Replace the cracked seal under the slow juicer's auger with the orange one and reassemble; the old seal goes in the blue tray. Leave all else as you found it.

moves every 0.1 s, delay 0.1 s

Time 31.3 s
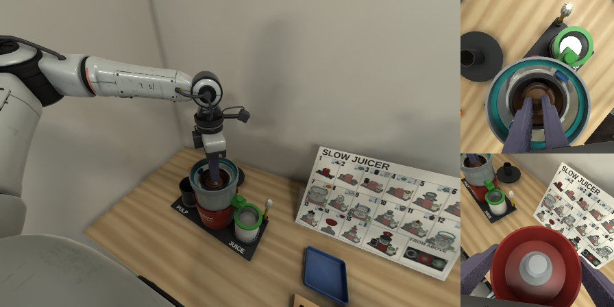C539 R585548249488582556598500522123e616538155 L487593335500600500529500404015e414517320

L500459500e500483493
L500452499e502480492
L504450497e505480493
L514458489
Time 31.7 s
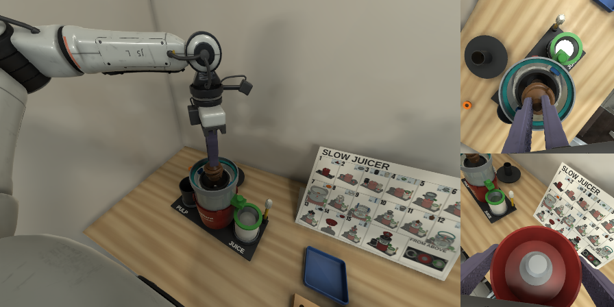C539 R585548249488582556598500522123e616538155 L488572335500600500529500404015e415508316

L525468479
L534483471
L539495467
L540501466e535485499
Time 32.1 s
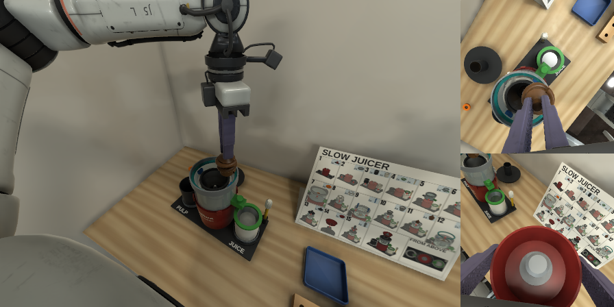C539 R585548249488582556598500522123e616538156 L499563325499600500529500404015e423502316

L539504466
L538511467
L536520469
L530531474
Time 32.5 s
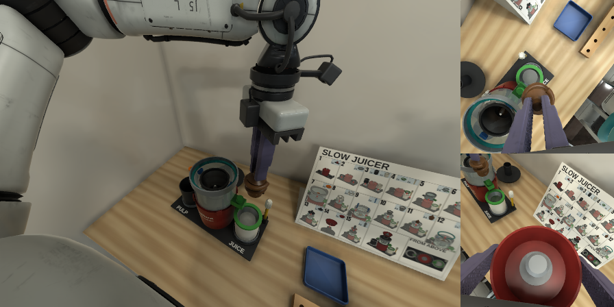C539 R585548249488582556598500522123e616538156 L517567310499600500529500404015e440497316

L524539479
L519545484e526510504
L514548488
L512550490
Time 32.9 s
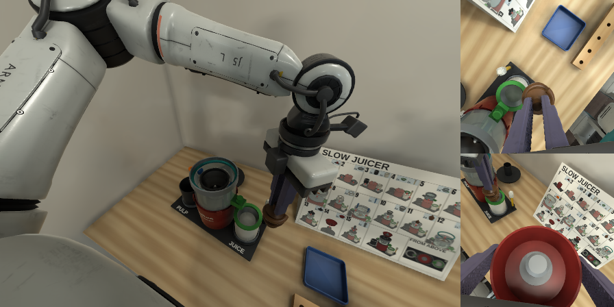C539 R585548249488582556598500522123e616538155 L527588300499600500529500404015e457502317

L512550490
L512550490
L512549490
L512549490e528522498
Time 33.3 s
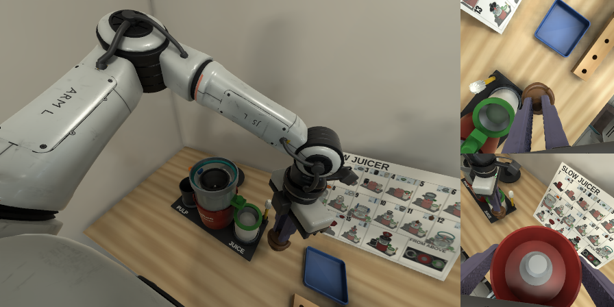C539 R585548249488582556598500522123e616538155 L533611295499600500529500404015e469512319

L510547491
L506540494
L503531498
L501521500
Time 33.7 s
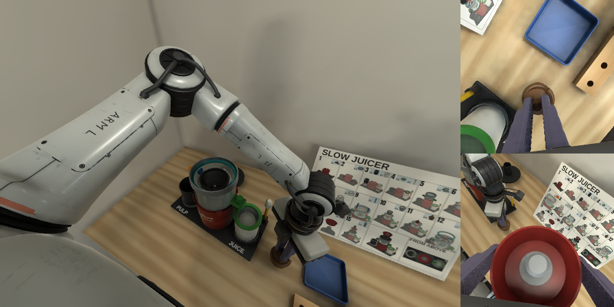C539 R585548249488582556598500522123e616538155 L536628292500600500529500404015e477520318

L500512500
L499505500
hold
hold
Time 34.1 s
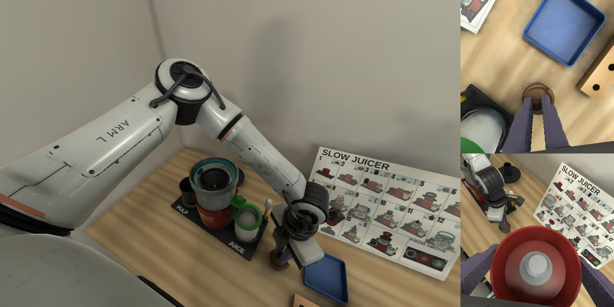C539 R585548249488582556598500522123e616538155 L536633292500600500529500404015e479524318

hold
L500500500500500500521
hold
hold
hold
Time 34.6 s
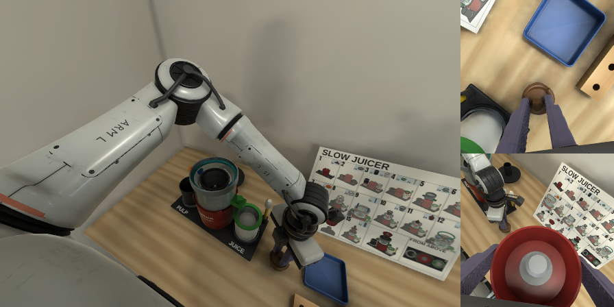C539 R585548249488582556598500522123e616538155 L536633293500600500529500404035e479524318

L500499500
L500493500
L500485500
L496472503
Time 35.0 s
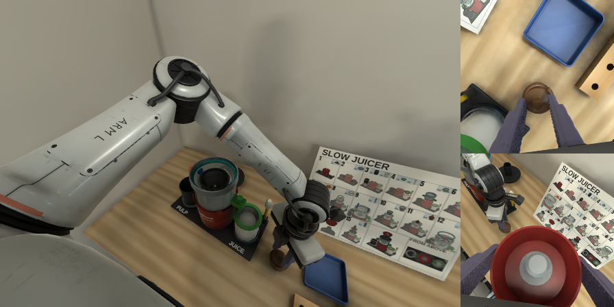C539 R585548249488582556598500522123e616538155 L536629292500600500529500404036e478522318

L492461507500500500540
L485456513500500500540
L479456518500500501540
L477457520500500501540
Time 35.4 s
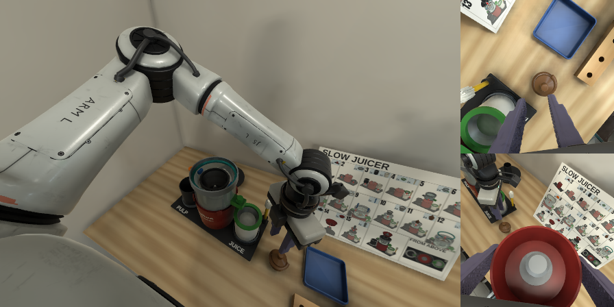C539 R585548249487582556598500522123e616538155 L530611298500600500529500404039e465511320

L476457520500500501540e462479500
L475457521500500501537e462481498
L475458522e462485497
L473461523e461489496
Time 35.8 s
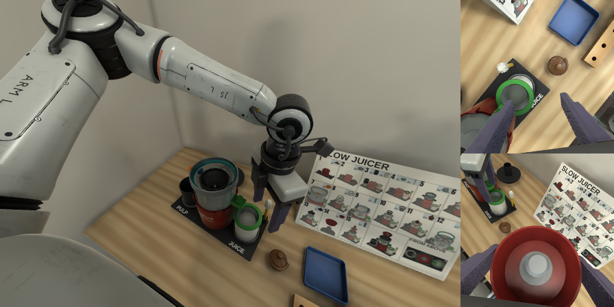C539 R585548249488582556598500522123e616538155 L519591308500600500529500404093e447503320

L469466526e461494496
L465473530e460499496
L463480533e460503496
L461489534e462507496
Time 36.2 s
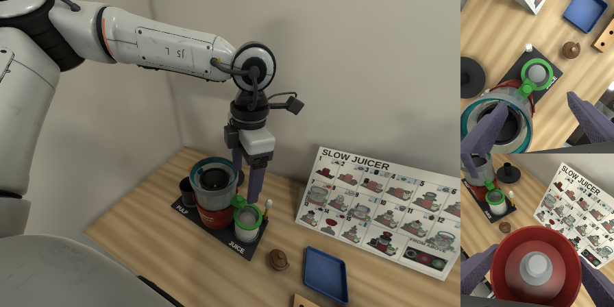C539 R585548249488582556598500522123e616538155 L506579319500600500529500404098e433502318

L460497534
L465507530
L472516524
L484518514
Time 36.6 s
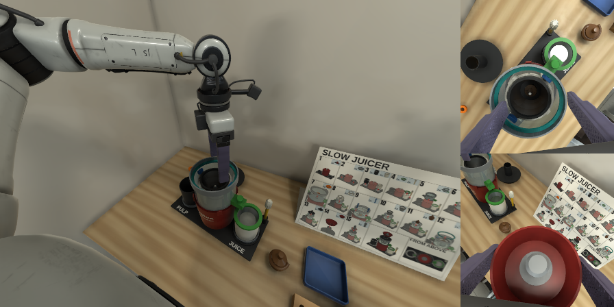C539 R585548249488582556598500522123e616538155 L488581334500600500529500404098e415509317

L494516505
L499509501500500500500
hold
hold
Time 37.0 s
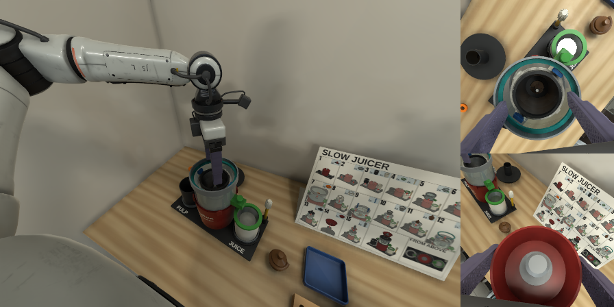C539 R585548249488582556598500522123e616538155 L487585335500600500529500404098e414511317

hold
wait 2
L500506500
L500513500
L500519500
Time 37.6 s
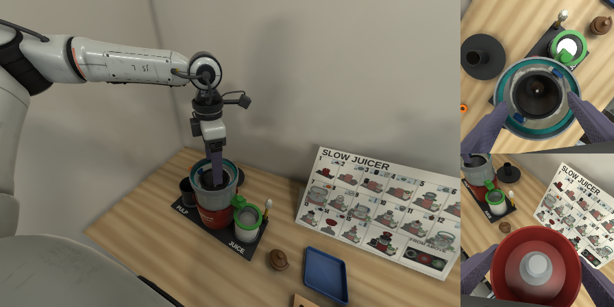C539 R585548249488582556598500522123e616538155 L487587335500600500529500404098e414512318

L500521500e502505503
L500518499e502503502
L500512499
L499506500
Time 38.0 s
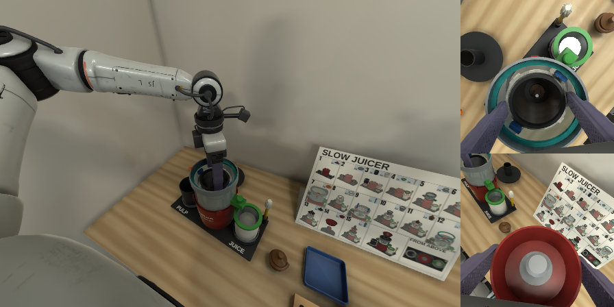C539 R585548249488582556598500522123e616538155 L487594335500600500529500404098e415514319

L500502500
L500501500
L500501500500500500490
hold
hold
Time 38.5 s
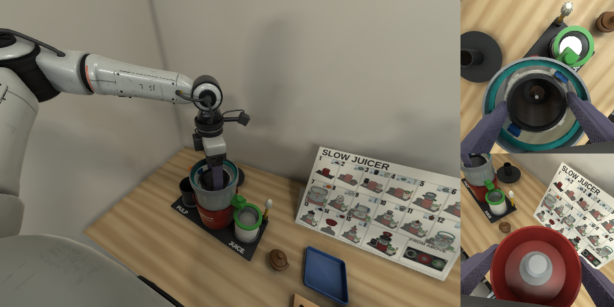C539 R585548249488582556598500522123e616538155 L487596335500600500529500404098e415514319

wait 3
L500500500
L500495500500500500490
L500487500
L500474500
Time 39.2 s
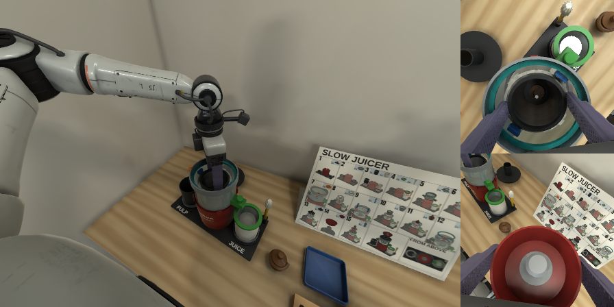C539 R585548249488582556598500522123e616538155 L487595335500600500529500404094e415514319

L500462500
L500454501
L502451501e504481492
L510454504e514479495
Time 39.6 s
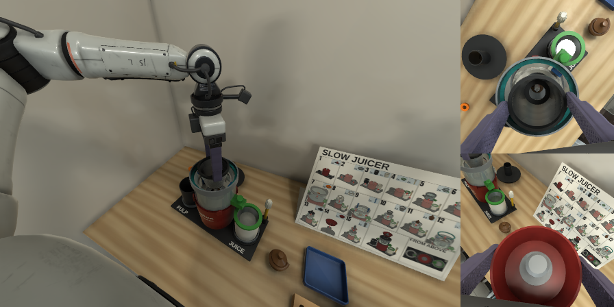C539 R585548249488582556598500522123e616538155 L487577335500600500529500404094e414507316

L520460509e525481500
L532475515e537486505
L542490519e546492508
L546501521e550498508
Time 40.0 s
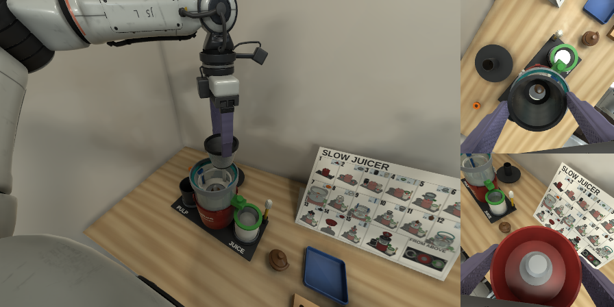C539 R585548249488582556598500522123e616538155 L498562340500600499529500404094e430501317

L546507521
L543515520
L539524519
L532534517
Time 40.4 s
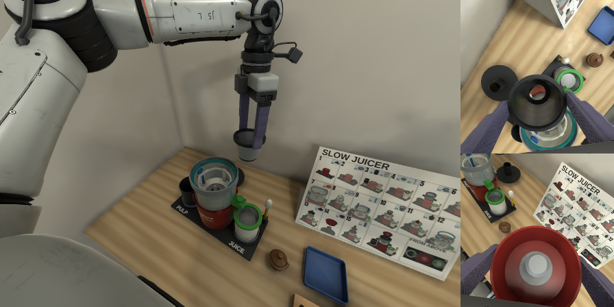C539 R585548249488582556598500522123e616538155 L518567349499600499529499404094e451505320

L525541514
L519546512
L516548510
L514549508
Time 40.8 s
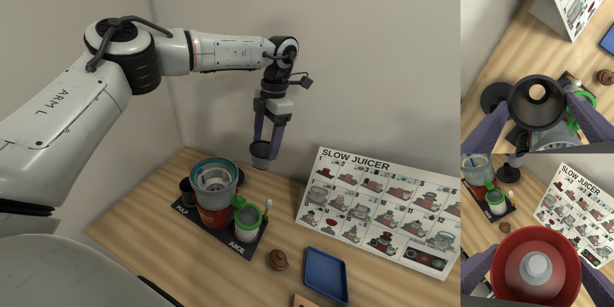C539 R585548249488582556598500522123e616538155 L528583354500600499529499404094e460513322

L512549507
L510550506e515524502
L507550503
L503549500
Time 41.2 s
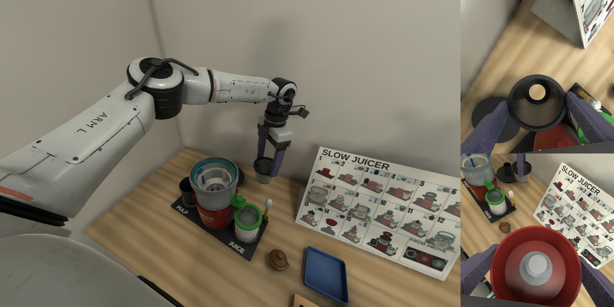C539 R585548249488582556598500522123e616538155 L534605357500600499529500404094e468525324

L500547498
L499539498
L499529499
L499519500
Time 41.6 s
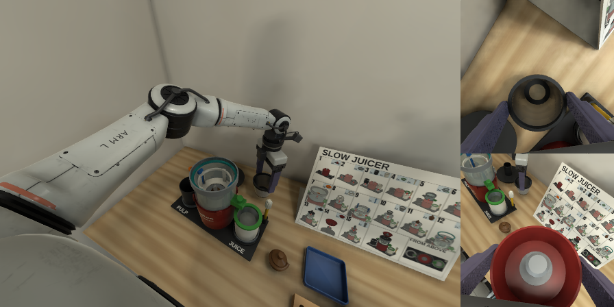C539 R585548249488582556598500522123e616538155 L534627356500600500529500404094e470537324

L499511500
L500505500
hold
hold
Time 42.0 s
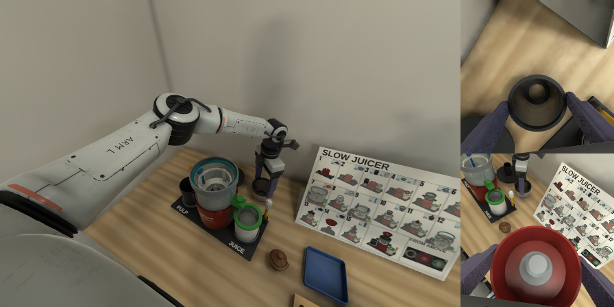C539 R585548249488582556598500522123e616538155 L534631356500600500529500404094e471539324

L500501500500500500521
hold
hold
hold
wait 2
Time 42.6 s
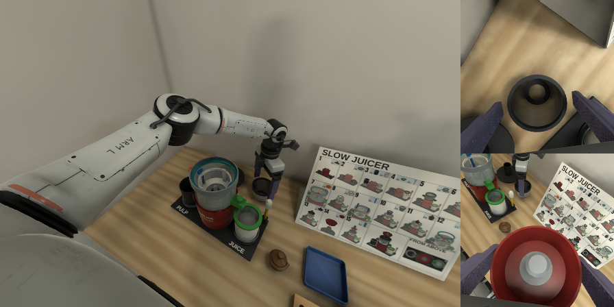C539 R585548249488582556598500522123e616538155 L534632356500600500529500404115e471539324

L500499500
L500494500
L500487500
L497477498
L492467496500500500460
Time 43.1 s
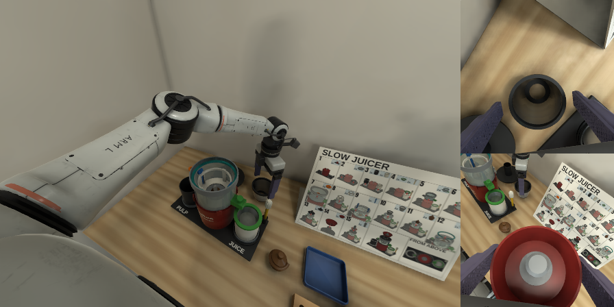C539 R585548249488582556598500522123e616538155 L534627356500600500529500404115e469535325

L486460494500500500460
L481458491499500501460
L479458490e474469499
L478458490
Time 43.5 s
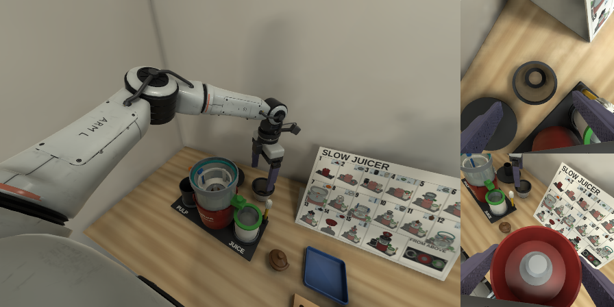C539 R585548249487582556598500522123e616538155 L527610353500600500529500404105e458522326

L478458490500500500460
L477458489499500500466
L475460488
L471464487
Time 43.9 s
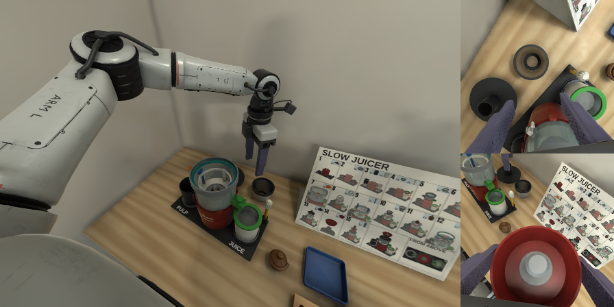C539 R585548249487582556598500522123e616538155 L518593349501600501529500404074e448514324

L466470484
L462477482
L458485481e459492488
L458494481
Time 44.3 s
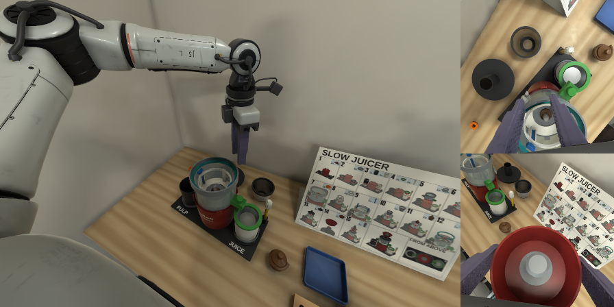C539 R585548249487582556598500522123e616538155 L501579341501600501529500404042e426506319

L465507484
L473518488
L485519493
L495514498
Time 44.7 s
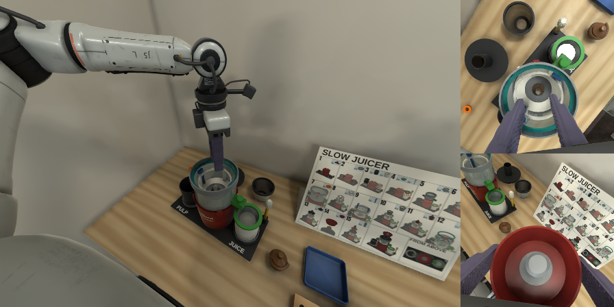C539 R585548249488582556598500522123e616538155 L487582335501600500529500404042e414509317

L500508500
hold
L500500500
hold
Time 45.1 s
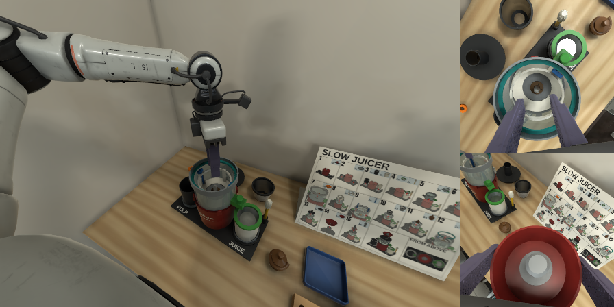C539 R585548249488582556598500522123e616538155 L487585335500600500529500404042e414510317

L500501500
L500505500
L500512500
L500522500
L500532500e502508505
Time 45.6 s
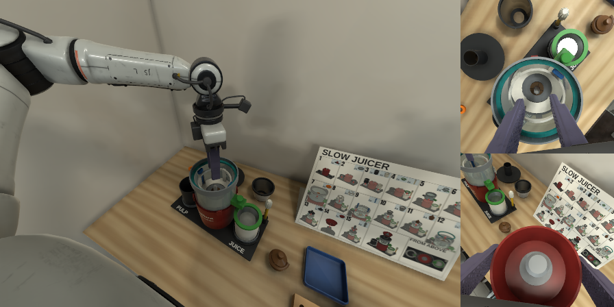C539 R585548249488582556598500522123e616538155 L487591335500600500529500404042e415512318

L499538500
L499539500
L499533500
L500523500
